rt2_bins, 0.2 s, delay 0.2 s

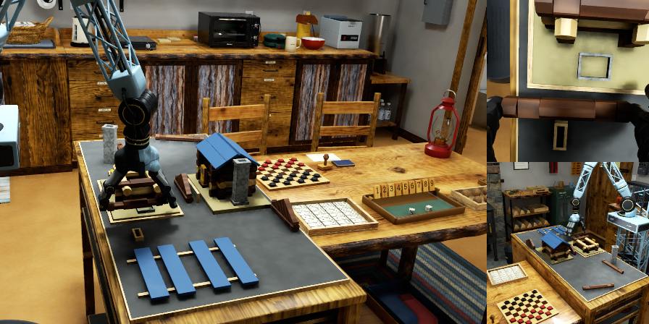R 459 -194 947, 0 17 -99, 100 1 0, 143, tips 0 -85 177, 30 97 176, 0 81 179, -30 98 175. Camera 226 -1469 1564, 37 86 -36, 93 -37 7

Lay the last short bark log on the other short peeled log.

0 133 161 141 128 129 127 40 128 128 128 128 128 128 128 128 128 128 128 128
